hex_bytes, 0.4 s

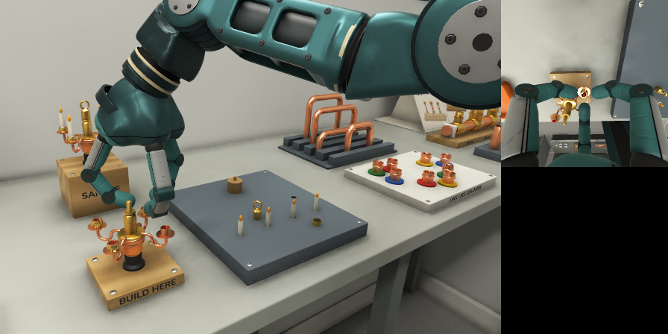R -123 225 432, 0 100 1, 100 0 7, 24, tips 0 -21 137, 18 10 137, -18 10 137. Camera 286, 1 36 93, 100 -4 0

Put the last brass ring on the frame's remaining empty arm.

875A687DA7F47EF86AD55800800800800800800800800800
